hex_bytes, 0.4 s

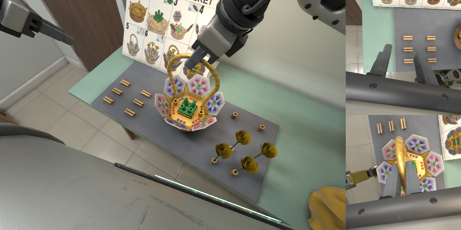R 45 245 283, -41 89 21, 47 1 88, 10. L -286 247 380, 40 82 41, 72 0 -69, 40. Base. Head 19 60. Camera 504, 0 87 50, 100 0 0

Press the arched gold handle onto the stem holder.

7C480084C800800800FF5800800800800800800A24800800800800800
